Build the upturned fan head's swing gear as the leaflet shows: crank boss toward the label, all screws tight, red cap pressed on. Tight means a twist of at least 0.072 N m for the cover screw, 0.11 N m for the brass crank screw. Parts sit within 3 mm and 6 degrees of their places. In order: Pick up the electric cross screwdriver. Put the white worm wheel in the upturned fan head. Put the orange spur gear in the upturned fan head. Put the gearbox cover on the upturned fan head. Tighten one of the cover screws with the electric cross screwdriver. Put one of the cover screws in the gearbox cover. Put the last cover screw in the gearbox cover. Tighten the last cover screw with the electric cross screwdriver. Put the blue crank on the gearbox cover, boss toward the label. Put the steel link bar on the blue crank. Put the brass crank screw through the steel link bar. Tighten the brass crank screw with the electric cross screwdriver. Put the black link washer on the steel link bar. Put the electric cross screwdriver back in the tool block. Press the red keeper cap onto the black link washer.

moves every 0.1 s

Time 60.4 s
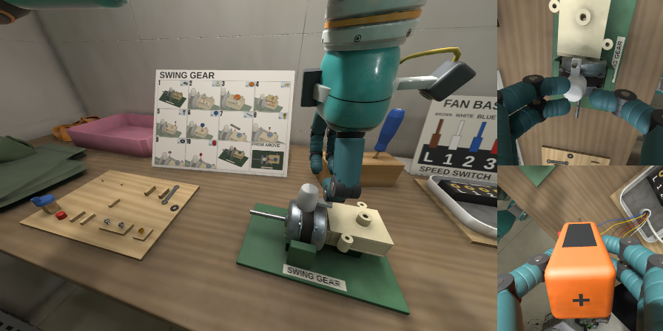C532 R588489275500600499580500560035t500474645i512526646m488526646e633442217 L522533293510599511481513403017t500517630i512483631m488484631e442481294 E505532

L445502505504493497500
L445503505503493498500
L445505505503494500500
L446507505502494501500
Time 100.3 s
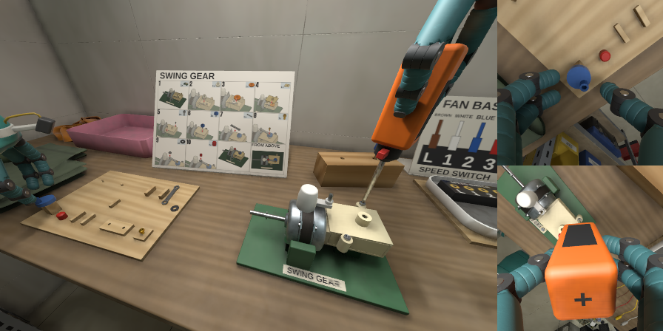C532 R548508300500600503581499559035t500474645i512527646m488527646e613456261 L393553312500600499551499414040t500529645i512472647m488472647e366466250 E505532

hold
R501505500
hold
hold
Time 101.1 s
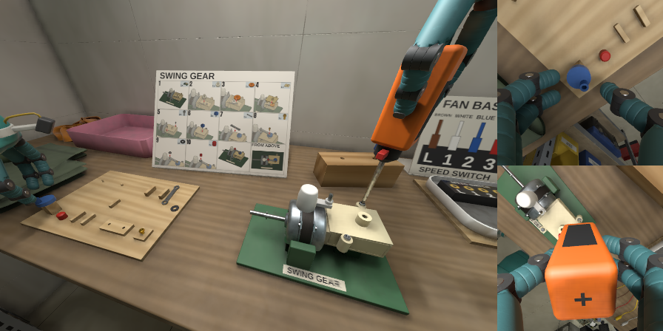C532 R548508300500600503581499559035t500474645i512527646m488527646e613456261 L393553312500600499551499414040t500529645i512472647m488472646e366466250 E505532

R500505499
hold
R501505500
R501505500
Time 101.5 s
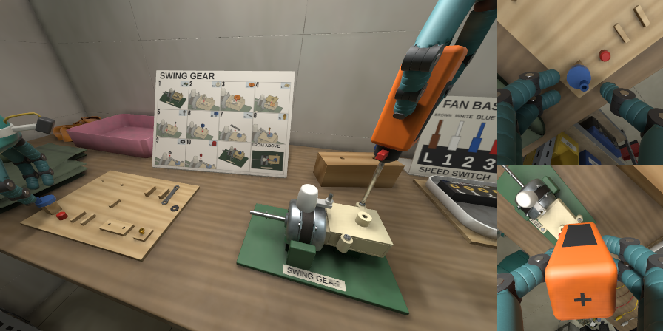C532 R548508300500600503581499559035t500474645i512527646m488527646e613456261 L393553312500600499551499414040t500529645i512472647m488472646e366466250 E505532

hold
hold
R500505500
hold
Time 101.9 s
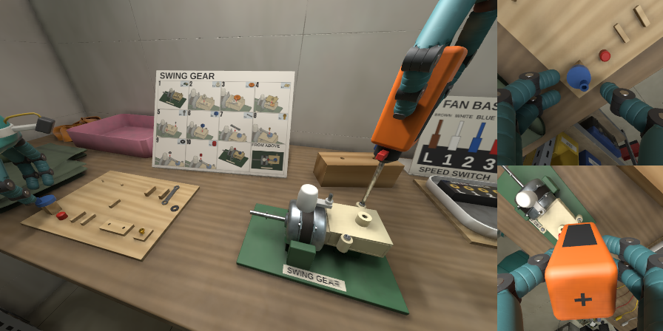C532 R548509300500600503581499559035t500474645i512527646m488527646e613456261 L393553312500600499551499414040t500529645i512472647m488472647e366466250 E505532

hold
hold
hold
R500505499
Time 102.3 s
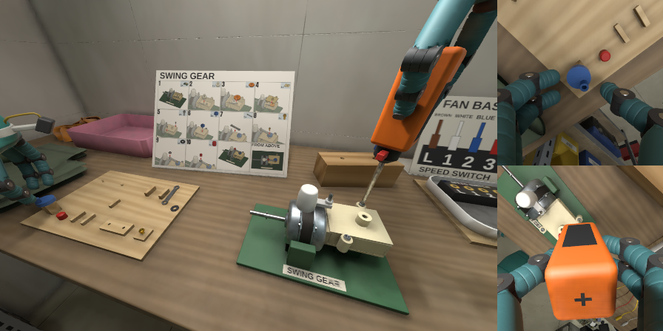C532 R548509300500600503581499559035t500474645i512527646m488527646e613456261 L393553312500600499551499414040t500529645i512472647m488472646e366466250 E505532

hold
hold
R501505500
hold
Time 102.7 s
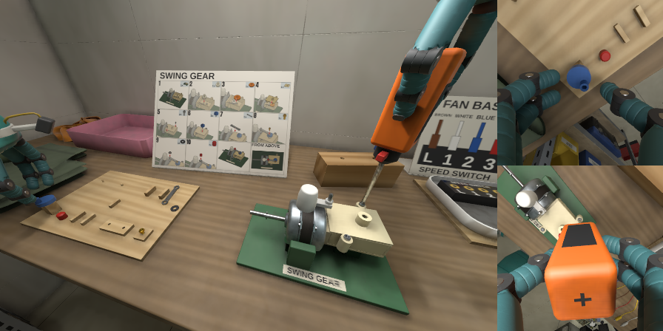C532 R548509300500600503580499560035t500474645i512527646m488527646e613456261 L393553312500600499551499414040t500529645i512472647m488472646e366466250 E505532

hold
hold
hold
hold
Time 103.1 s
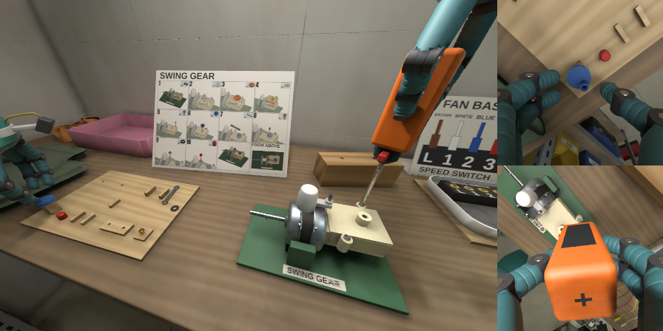C532 R548509300500600503580499560035t500475644i512526646m488528646e613456261 L393553312500600499551499414040t500529645i512472647m488472646e366466250 E505532

hold
hold
R500505500
hold
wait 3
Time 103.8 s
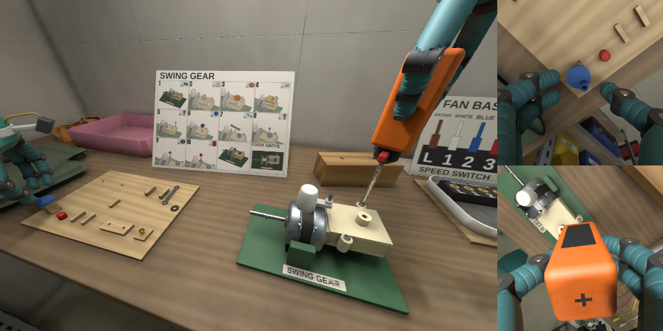C532 R548509300500600503579499561035t500475644i512526646m488528646e613456261 L393553312500600499551499414040t500529645i512472647m488472647e366466250 E505532

hold
hold
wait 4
R501503500499489500500t500529488i500475491
R501502500499477500500
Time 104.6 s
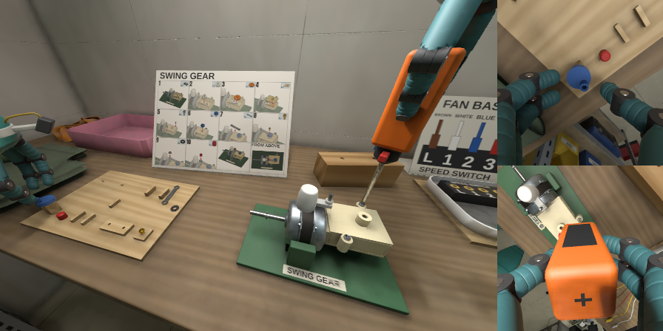C532 R548509300499600502572499570035t500474644i512527646m488527646e613456261 L393553312500600499551499414040t500529645i512472647m488472646e366466250 E505532

R500500500500482500500
R500498500
R500496500
R500495500
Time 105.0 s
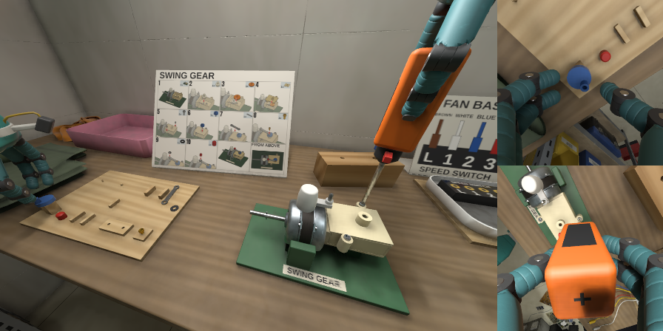C532 R548508300499600502564499577035t500474645i512526646m488527646e613456261 L393553312500600499551499414040t500529645i512472647m488472646e366465250 E505532

hold
hold
hold
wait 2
R500499500
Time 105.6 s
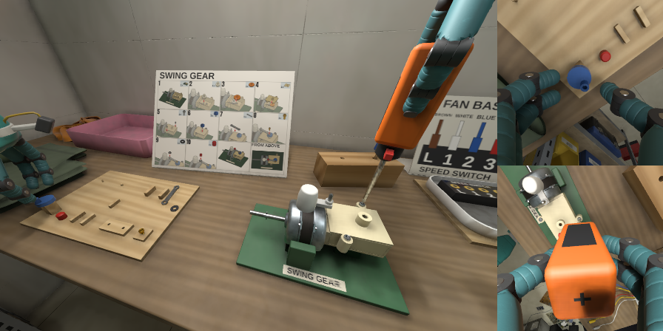C532 R548508300499600503564499577035t500474645i512526646m488527646e613456261 L393553312500600499551499414040t500529645i512472647m488472646e366465250 E505532

R500496500 L500503500
R500491500 L500507500
R501480500500501500500 L500511500
R501467500500504500500 L501514499500499500500e502503504
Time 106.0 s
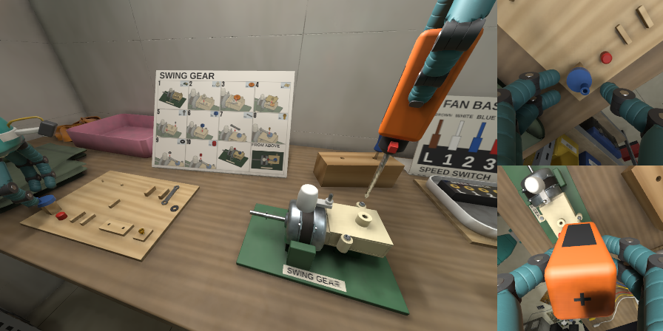C532 R548503300499600503564499577035t500474645i512526646m488527646e613454261 L394556312500600499551499414040t500529645i512472647m488472646e366467250 E505532

R509463495500506500500 L500513499
R523471486500507500500 L500509500
R535483479500507500500 L500507499
R541493476499506500500
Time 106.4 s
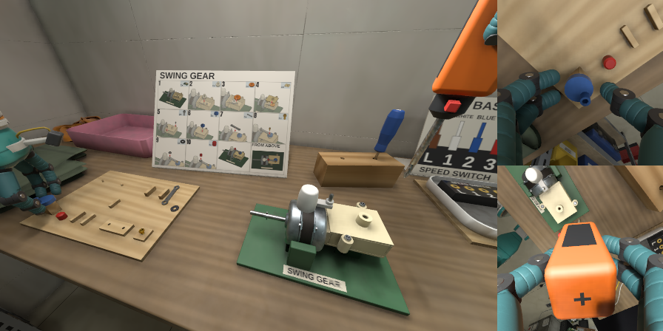C532 R557491295499600503571498570035t500474645i512526646m488527646e619448253 L394560312500600499552499415040t500529645i512472647m488472646e367468251 E505532

R542499475499506500500
R542500475500506500500
R542500475500506500500
R542499475499505500500
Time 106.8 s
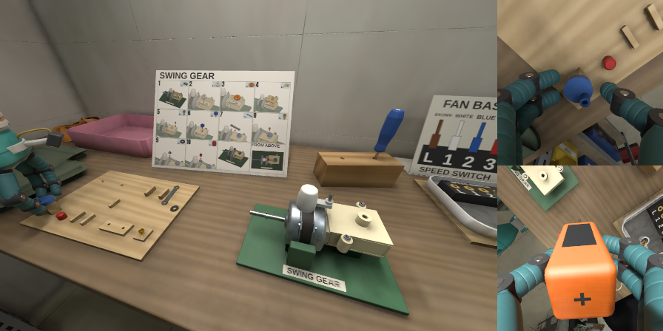C532 R576491284499600503577499563035t500474645i512526646m488527646e630446232 L394560312500600499552499415040t500529645i512472647m488472647e367468251 E505532

R536499478499505500500
R527499484500504500500
R516500490
R506499496
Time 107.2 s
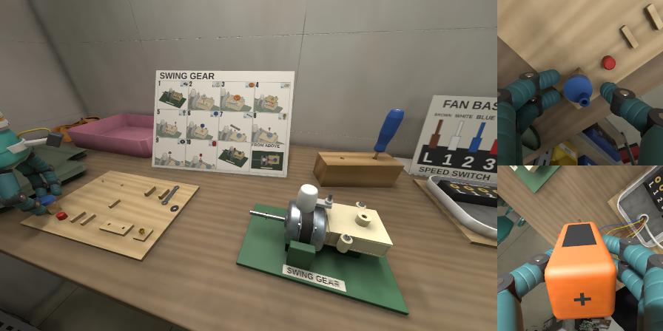C532 R588491277499600503581499559035t500474645i512526646m488527646e634443217 L394560312500600499552499415040t500529645i512472647m488472647e367468251 E505532

hold
R500499501
hold
Lt500495500i500505500m500505500
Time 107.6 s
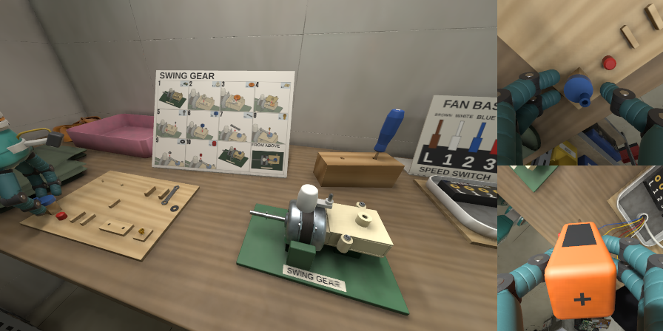C532 R588491277499600503581499559035t500474645i512526646m488527646e634443216 L394560312500600499552499415040t500529645i512472647m488472646e367468251 E505532

hold
Lt500495500i500505500m500505500
Lt500495500i500505500m500505500
Lt500495500i500505500m500505500
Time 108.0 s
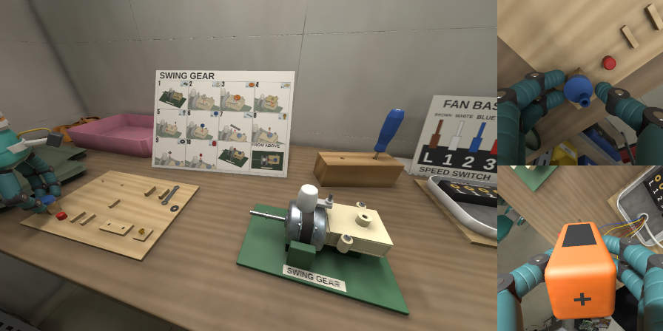C532 R588491277499600503581499559035t500474645i512526646m488527646e634443217 L394560312500600499552499415028t500523645i512478647m488478646e367468251 E505532

Lt500495500i500505500m500505500
Lt500495500i500505500m500505500
Lt500499500i500501500m500501500
Lt500496498i500503499m500503499
Lt500492497i500505498m500505498
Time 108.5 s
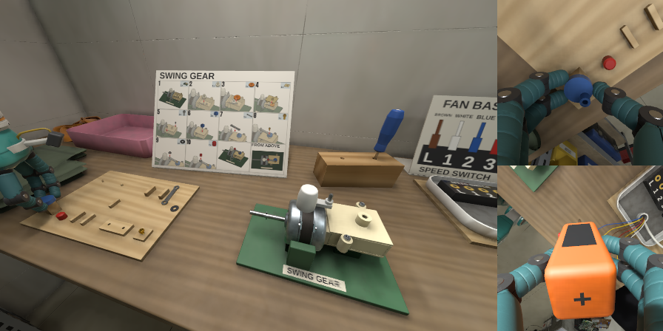C532 R588491277499600503581499559035t500474645i512526646m488527646e634443217 L394560312500600499552499415022t500520645i512481647m488481647e367468251 E505532

Lm500506498
Li500506498m500506498
hold
Lm500506498
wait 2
L500494500
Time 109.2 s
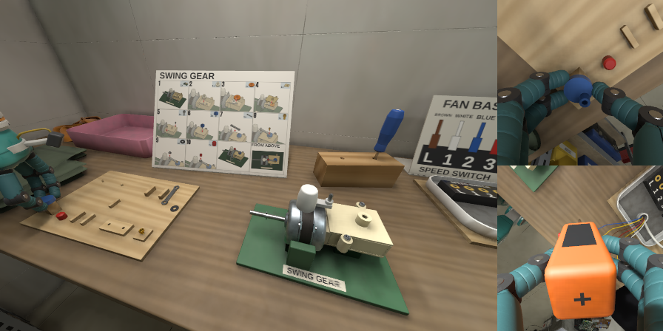C532 R588491277499600503581499559035t500474645i512526646m488527646e634443217 L394560312500600499552499415021t500519645i512481647m488481647e367468251 E505532

L500487500
L500481500
L502478499
L512475498
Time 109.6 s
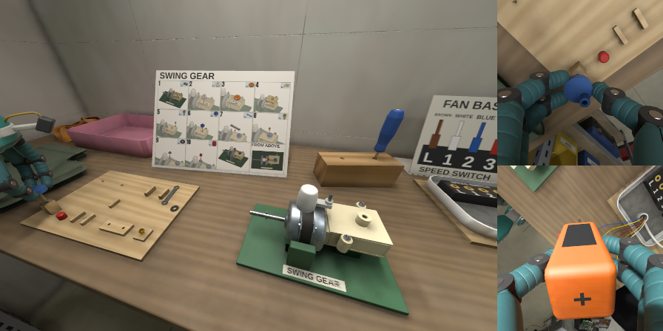C532 R588491277499600503581499559035t500474645i512526646m488527646e634443217 L394553312500600499552499415021t500519645i512481647m488481646e366465250 E505532

L525475497
L540481495
L551488493500501500500
L554491492
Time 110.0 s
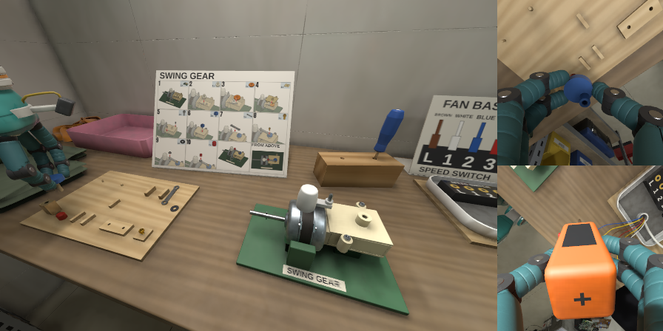C532 R588491277499600503581499559035t500474645i512526646m488527646e634443217 L413544309499600499551500414021t500519645i512481647m488481646e368464253 E505532

L555491492
L555491492
L555492492
Rm500476492 L555492493500501500500e523509530
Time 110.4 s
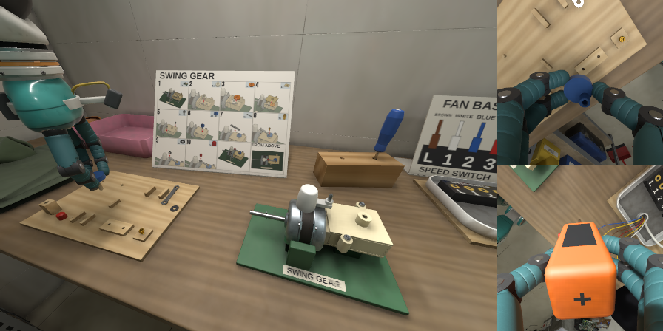C532 R588491277499600503581499559035t500474645i512526646m488527646e634443217 L433541306499600500551500414021t500519645i512481647m488481646e374468264 E505532

L555491493
L555491492
L555492492
L555492492500501499500
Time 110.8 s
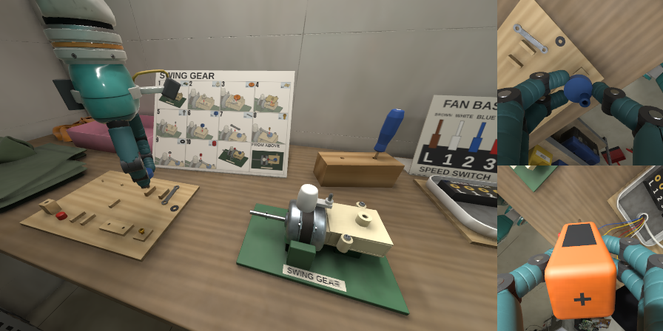C532 R588491277500600503581499559035t500474645i512526646m488527646e634443217 L460536303499600500550500414021t500519645i512481647m488481646e388472277 E505532

L554491492
L554491492
L555492492
L555493492
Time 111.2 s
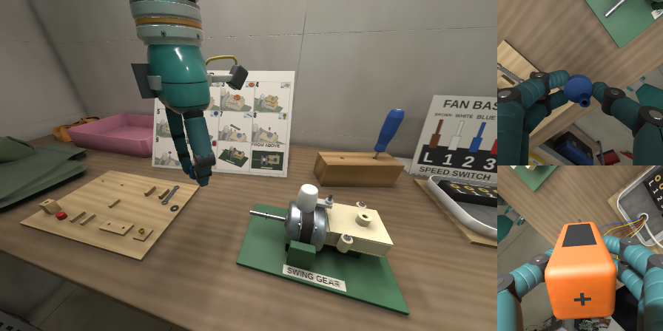C532 R588491277500600503581499559035t500474645i512526646m488527646e634443217 L481533300499600500550500413021t500519645i512481647m488481646e408475289 E505532

L555493492
L555494492501501500500
L555496492
L555497492
